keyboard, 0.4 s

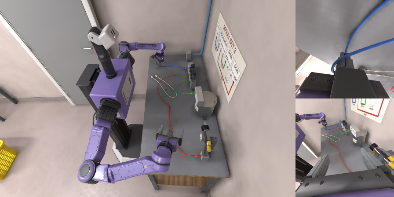R 33 750 380, 30 42 86, 95 -5 -31, 94. L -19 1042 1260, -17 98 -8, 46 1 -89, 6. Base. Camera 1080, -10 77 63, 99 12 0

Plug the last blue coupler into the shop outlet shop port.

L> f1 s1 x5
